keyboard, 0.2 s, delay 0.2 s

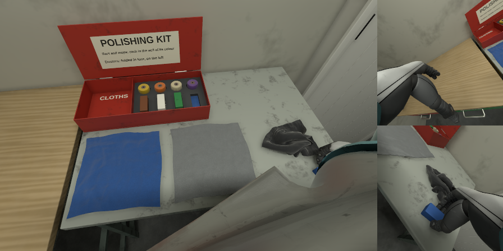R 435 543 227, 4 100 -8, -37 9 93, 30, tips 15 24 125, 21 69 126, 4 69 125. L -537 193 -73, 0 100 0, 52 0 -85, 96, tips 15 12 123, 21 -106 124, 4 -106 125. Base. Head -31 54. Camera 1391, 0 81 58, 100 0 0

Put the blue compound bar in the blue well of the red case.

R> x19 thumb 0 1 0 index 0 -4 0 middle 0 -3 0
